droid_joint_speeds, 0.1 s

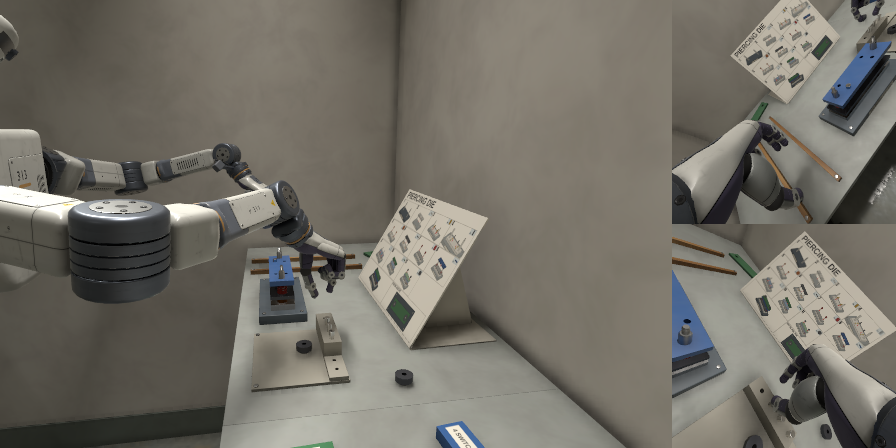R joints 82 39 -86 93 58 -58 42, 652 -124 892, 5 1 -100, 94 33 5, 10, tips 15 29 124, 15 65 125, 6 43 74, -10 41 66, -21 39 59. L joints 64 65 -52 93 84 -67 -5, 593 359 944, 0 0 -100, -88 48 0, 65, tips 15 -7 124, 23 -86 126, 7 -86 125, -10 -40 66, -21 -39 59. Torso joints 622. Base. Camera 431 -903 1209, 30 93 -22, 95 -31 0

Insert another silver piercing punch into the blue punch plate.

[-0.14, 0.06, -0.01, -0.05, -0.01, 0.18, -0.13, 0.89, 0.000, 0.000, 0.000, 0.000, 0.000, 0.000, 0.000, 0.000, 0.000, 0.000, 0.000, 0.000, 0.000, 0.000, 0.000, 0.00, 0.00, 0.00, 0.00, 0.00, 0.00, 0.00, 0.33, 0.000, 0.000, 0.000, 0.000, 0.000, 0.000, 0.000, 0.000, 0.000, 0.000, 0.000, 0.000, 0.000, 0.000, 0.000, 0.000, 0.000, 0.000, 0.00]
